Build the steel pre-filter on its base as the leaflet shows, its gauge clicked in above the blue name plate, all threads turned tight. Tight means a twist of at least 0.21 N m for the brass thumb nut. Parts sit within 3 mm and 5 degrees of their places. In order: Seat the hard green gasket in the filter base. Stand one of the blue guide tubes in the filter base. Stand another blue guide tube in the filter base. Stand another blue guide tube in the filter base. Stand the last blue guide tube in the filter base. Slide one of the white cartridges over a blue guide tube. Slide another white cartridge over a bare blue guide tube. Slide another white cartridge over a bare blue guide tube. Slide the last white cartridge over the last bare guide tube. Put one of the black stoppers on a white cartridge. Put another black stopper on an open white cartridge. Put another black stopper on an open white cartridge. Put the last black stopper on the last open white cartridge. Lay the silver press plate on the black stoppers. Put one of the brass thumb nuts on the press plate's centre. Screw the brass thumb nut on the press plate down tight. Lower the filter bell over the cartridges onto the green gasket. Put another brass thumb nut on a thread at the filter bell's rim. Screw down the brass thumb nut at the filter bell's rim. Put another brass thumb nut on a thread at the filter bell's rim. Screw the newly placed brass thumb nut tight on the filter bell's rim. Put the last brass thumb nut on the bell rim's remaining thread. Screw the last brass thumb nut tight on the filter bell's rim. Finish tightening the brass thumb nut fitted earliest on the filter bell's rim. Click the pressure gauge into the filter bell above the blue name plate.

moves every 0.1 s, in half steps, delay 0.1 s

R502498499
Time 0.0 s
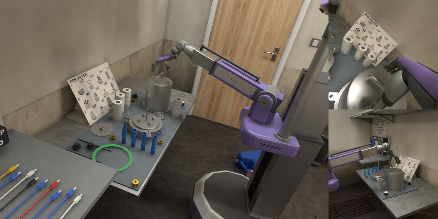C529 R509640627500600500402500522093t515490622i521603619m504605623r487605619l472601598e558596612

R494504483
R485512456
R474522424
R466530401
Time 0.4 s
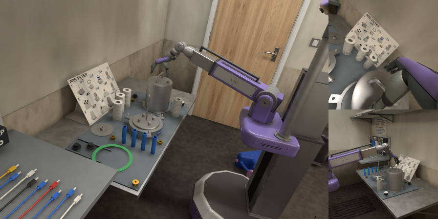C529 R507642622500600500402500522093t515490622i521603619m504605623r487605619l472601598e557597609

R461534390
R462534392
R469528407
R478520431
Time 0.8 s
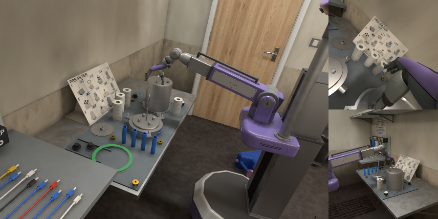C529 R499649601500600500402500522093t515490622i521603619m504605623r487605619l472601598e551602592

R487510462
R494504483
hold
hold
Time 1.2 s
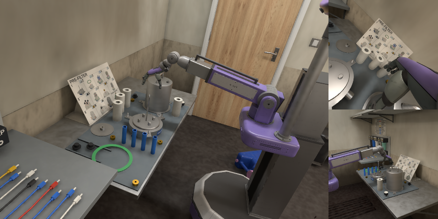C529 R497651594500600500402500522093t515490622i521603619m504605623r487605619l472601598e548605583

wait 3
R503496501
R503496503
hold
hold
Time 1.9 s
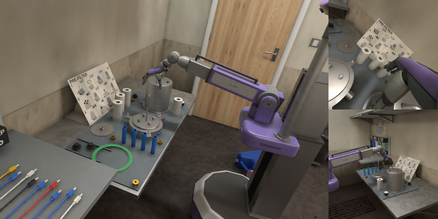C529 R497651594500600500402500522093t515490622i521603619m504605623r487605619l472601598e548605584

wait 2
Rr500498501
Ri501500500m501500500r500479503l500492504
Ri502500500m502500500r500454495l502470507
Ri502500500r503436471l507443493
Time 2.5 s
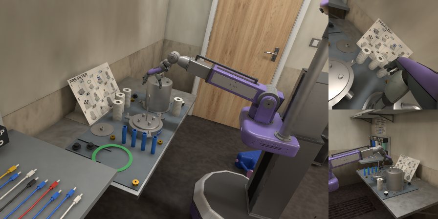C529 R497651594500600500402500522093t515490622i522603619m504605623r487593623l472597601e548605584

Rr504451461l510442472
hold
Rr501492485l505486477
Rr500498497
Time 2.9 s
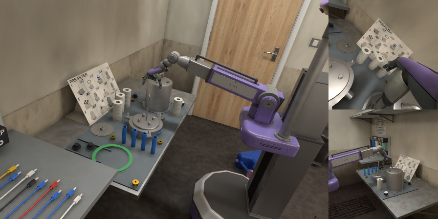C529 R497651594500600500402500522093t515490622i523603619m506605623r491535585l481534578e549605584

Rr500497493 B499501500
Rl500500497 B491505500
Rl500500498 B477511500
B464518500
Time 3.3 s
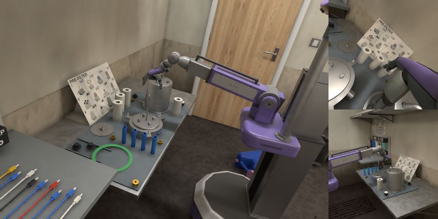C529 R499651592500600500402500522093t515490622i523603619m506605623r491532579l482532571e550605583

Rr500500499 B456522500
B456522500
B462520500
B474514500
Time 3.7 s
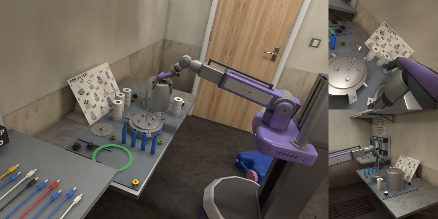C529 R515650579500600500402500522093t515490622i523603619m506605623r491532579l482532570e565605570

B488506500
hold
hold
hold
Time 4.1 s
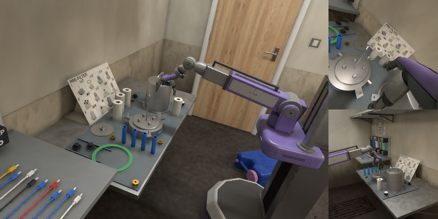C529 R519651576500600500402500522093t515490622i523603619m506605623r491532579l482532570e570605566

hold
hold
hold
R499506468t500504500i500497501m500497500
R496516432t500507500i500494502m500493500
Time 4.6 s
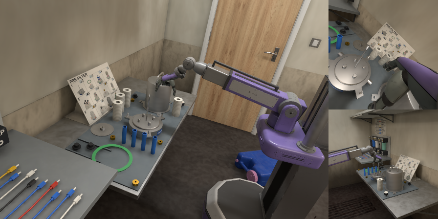C529 R519651576500600500402500522093t515490622i523603619m506605623r491532579l482532570e570605566

R490524401t500510500i500491503m500490500
R488528391t500510500i500492502m500489500
R483530385t500511500i500491502m500489500
R478530383t500511500i500491501m500489500
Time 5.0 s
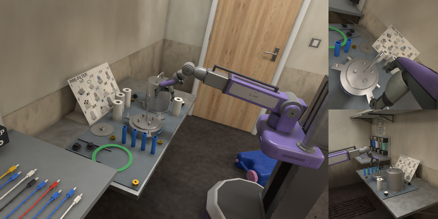C529 R517655559500600500402500522080t515500622i523595622m506595623r491532579l482532570e569608551

R472532385t500510500i500490501m500489500
R469532387t500508500i500489500m501489500
R463532389t500506500i500489500m501489500
R459534389t500505500i500489500m500489500
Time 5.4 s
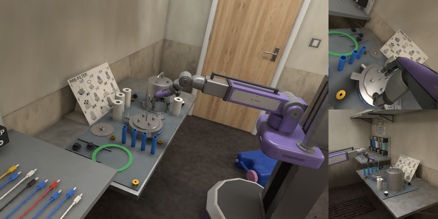C529 R512662536500600501403500522055t515512622i523583623m506581623r491532579l482532570e564614532

R454534393t500505500i500495500m500495500
R451538397498498501500t500506500i500495500m500496500
R448540400t500507500i500497500
R448544400t500500499i500497500m500496499
